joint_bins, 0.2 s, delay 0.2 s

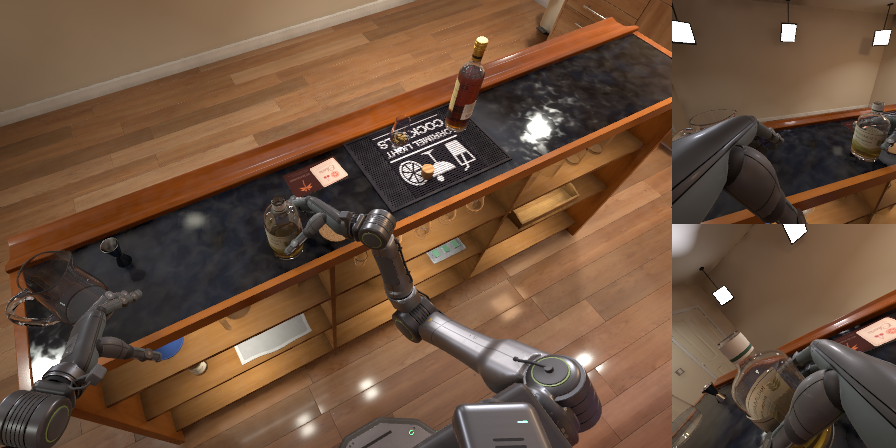R joints 46 -2 111 27 -83 68, 710 40 91, 16 91 -38, 98 -18 0, 114, tips 18 -12 147, 25 123 149, 5 124 149, -15 125 145, -33 122 123. L joints 29 90 116 98 -56 49, 571 396 177, 16 -56 -81, -98 -3 -17, 114, tips 18 13 147, 25 -124 148, 5 -125 149, -15 -125 145, -33 -123 122. Torso joints 698. Camera 147 171 967, 49 -24 -84, -46 -89 -1

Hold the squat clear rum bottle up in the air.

126 149 135 146 129 138 255 128 128 128 128 128 128 128 128 128 128 128 128 128 127 129 133 96 122 114 126 136 255 128 128 128 128 128 128 128 128 128 128 128 128 128 128 128 128
